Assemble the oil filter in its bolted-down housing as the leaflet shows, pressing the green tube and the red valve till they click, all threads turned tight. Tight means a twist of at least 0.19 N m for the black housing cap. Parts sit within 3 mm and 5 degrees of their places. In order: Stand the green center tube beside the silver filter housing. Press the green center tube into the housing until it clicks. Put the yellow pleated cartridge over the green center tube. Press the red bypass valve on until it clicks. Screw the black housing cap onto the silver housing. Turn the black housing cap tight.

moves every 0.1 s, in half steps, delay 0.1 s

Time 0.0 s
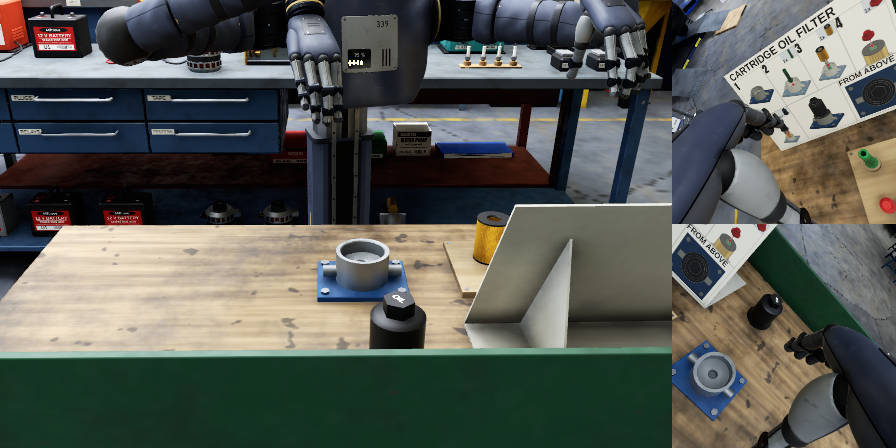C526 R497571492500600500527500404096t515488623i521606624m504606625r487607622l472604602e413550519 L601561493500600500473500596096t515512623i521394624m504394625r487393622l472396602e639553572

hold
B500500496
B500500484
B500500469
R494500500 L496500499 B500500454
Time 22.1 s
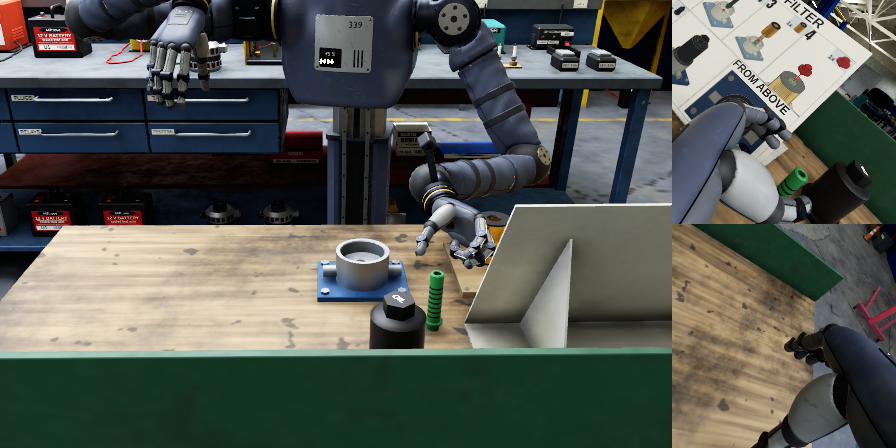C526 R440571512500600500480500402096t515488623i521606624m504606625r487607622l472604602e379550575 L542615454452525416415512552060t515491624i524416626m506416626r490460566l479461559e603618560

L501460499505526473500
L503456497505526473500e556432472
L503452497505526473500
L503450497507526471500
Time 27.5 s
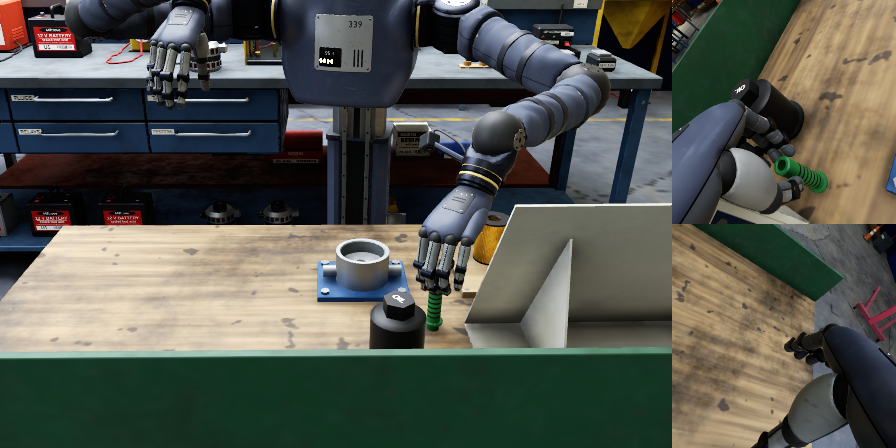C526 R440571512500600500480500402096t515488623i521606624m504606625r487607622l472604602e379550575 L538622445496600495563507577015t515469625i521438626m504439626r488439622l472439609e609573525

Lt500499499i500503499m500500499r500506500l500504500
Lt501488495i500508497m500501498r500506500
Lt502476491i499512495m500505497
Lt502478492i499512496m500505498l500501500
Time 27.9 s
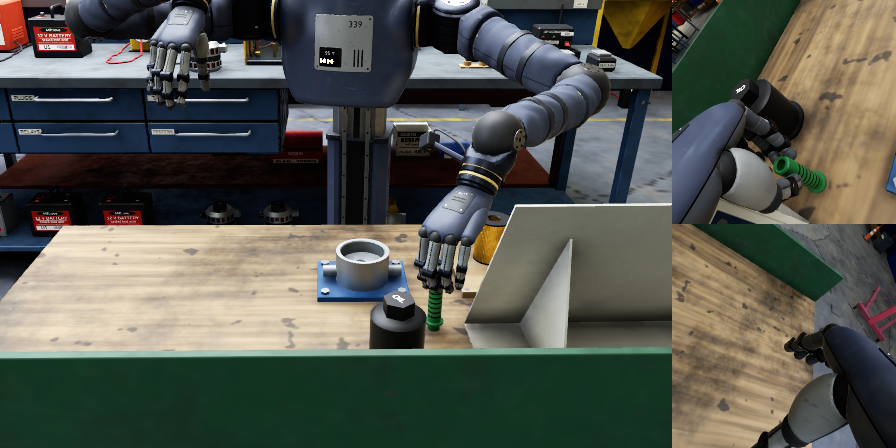C526 R440571512500600500480500402096t515488623i521606624m504606625r487607622l472604602e379550575 L538622445496600495563507577012t515467624i521440626m504439625r487445622l472442609e609573525

Lt503481493
L500496503i499513495m501506498
L500484503i499514495
L497466503t502482494
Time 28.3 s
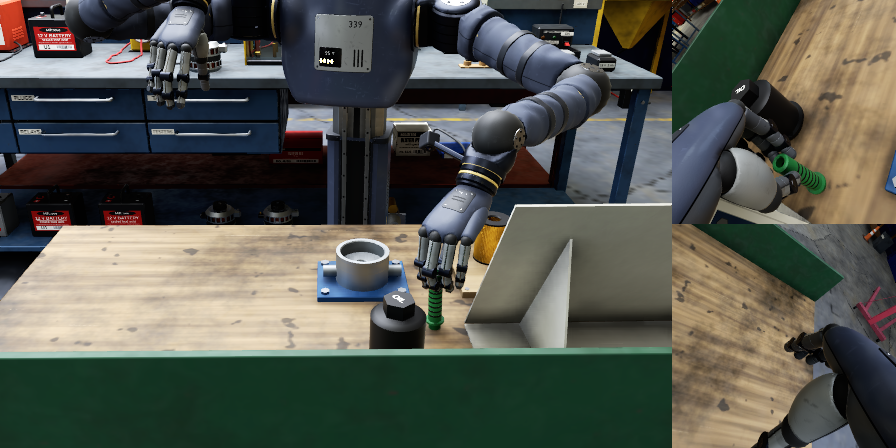C526 R440571512500600500480500402096t515488623i521606624m504606625r487607622l472604602e379550575 L538620445496600495563507577012t515466623i521439626m504439625r487445622l472443609e610572525

L488448516
L475438534e507474498
L459436552e507472498
L448440568501500499500t503479491i499515494m500507497e501478496
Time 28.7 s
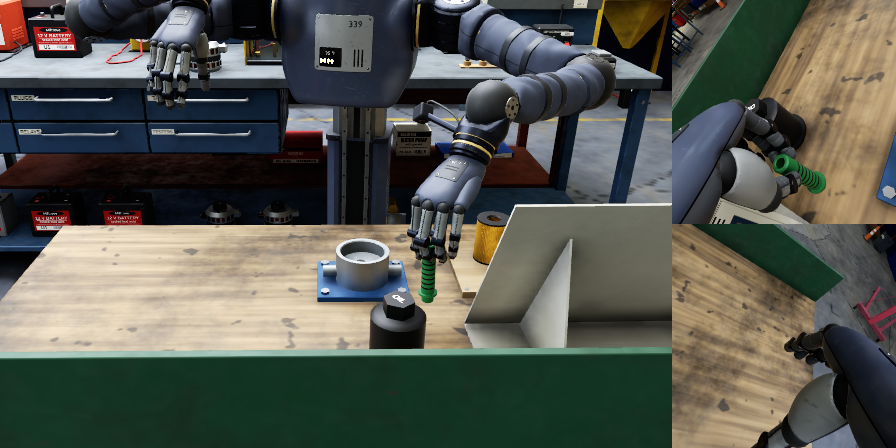C526 R441571512500600500480500402096t515488623i521606624m504606625r487607622l472604602e379550575 L533608452496600495563507577012t515466624i521439626m504440625r487445622l472443609e611567525

L440450577t503476490i499517494e495484493
L437460580t503473488i499518493m500508496e494486492
L438478579t503474489
L444496573i500519492
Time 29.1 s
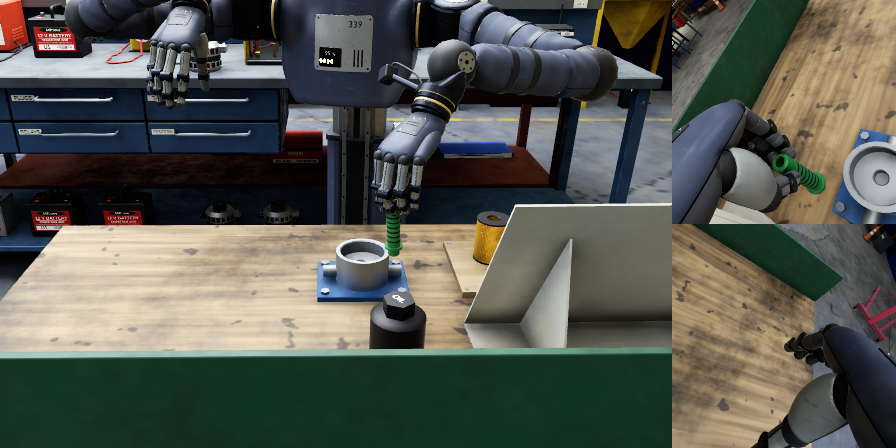C526 R440571512500600500480500402096t515488623i521606624m504606625r487607622l472604602e379550575 L521600467496600495563507577011t515465623i520439626m503440625r487445622l472443609e611565524

L457520558
L470536540
L483538522t503477491i498516494m501507497
L492530509t502483494i498513496m501506498
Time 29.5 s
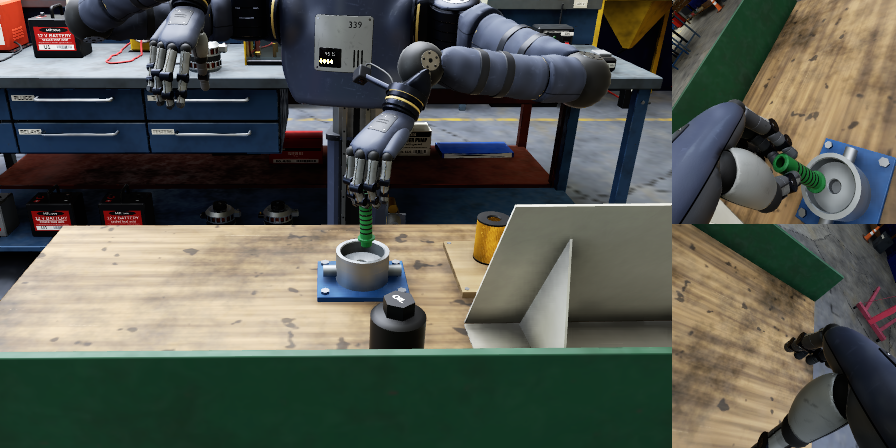C526 R440571512500600500480500402096t515488623i521606624m504606625r487607622l472604602e379550575 L513605478496600495563506577011t515466623i522440626m504440624r487445622l472443609e607568522

L497518503
Li499514495
hold
hold
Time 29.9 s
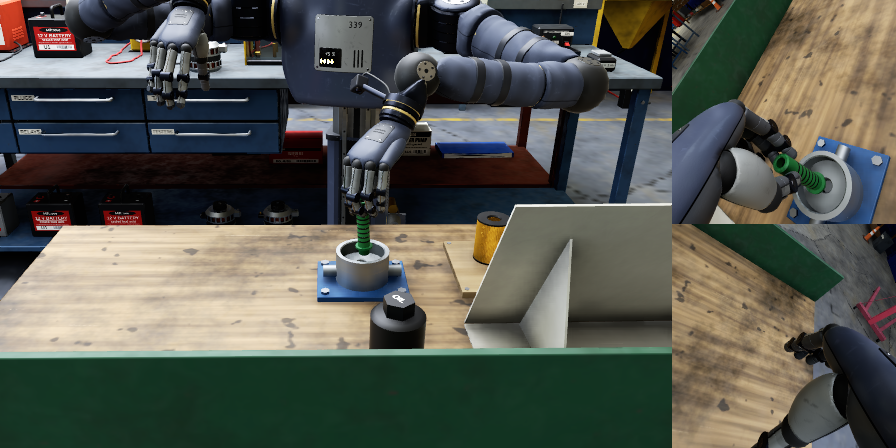C526 R440571512500600500480500402096t515488623i521606624m504606625r487607622l472604602e379550575 L512608478496600495563506577011t515466624i522440626m504440625r487445622l472443609e607569522

L503502500500500503500
L504506501498500509500
L506510502498500511500
L506510502
